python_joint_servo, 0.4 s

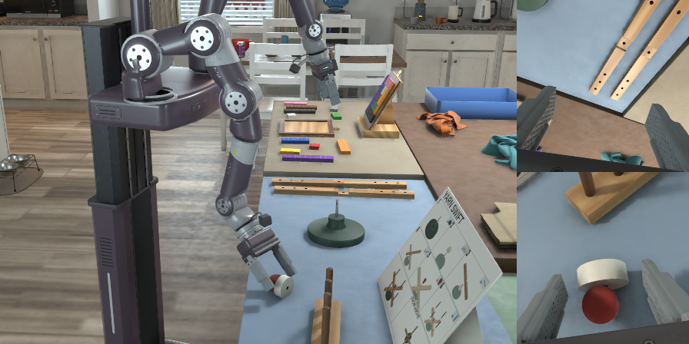R joints -6 72 67 53 23 -57 -172, 409 -226 44, 66 -26 -70, -37 -93 -1, 78. L joints 30 13 31 113 4 4 -5, 388 378 364, 28 16 -95, -50 87 0, 94. Torso joints 925. Base. Camera 783 -1507 808, -30 89 -34, 95 32 0
right.servo_j([-0.104, 1.264, 1.176, 0.927, 0.403, -0.997, -3.009])
right.gripper.move(0.078)
left.servo_j([0.527, 0.223, 0.546, 1.980, 0.078, 0.067, -0.083])
left.gripper.move(0.094)
torso.move(0.925)
base.move(0.000, 0.000, 0.000)

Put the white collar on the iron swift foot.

right.servo_j([-0.081, 1.358, 1.035, 0.985, 0.380, -1.008, -3.008])
left.servo_j([0.527, 0.242, 0.499, 2.011, 0.081, 0.065, -0.086])
torso.move(0.923)
